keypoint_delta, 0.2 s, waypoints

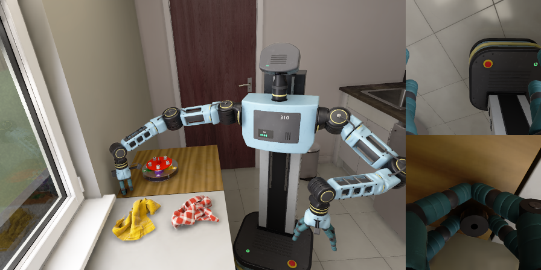R -440 760 1054, 0 100 0, 36 0 -93, 0, tips 18 -7 129, 19 5 128, -19 21 131, -19 -20 131. L 353 774 693, 0 100 0, -91 0 41, 112, tips 19 66 131, 19 -66 131, -19 -66 131, -19 66 131. Base. Camera 1493, -3 42 91, 100 8 0

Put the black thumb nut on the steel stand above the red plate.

R506488506497501504500501495t500497501i500503501m500497499r500503499 L500500500500500500500500500 B500500500
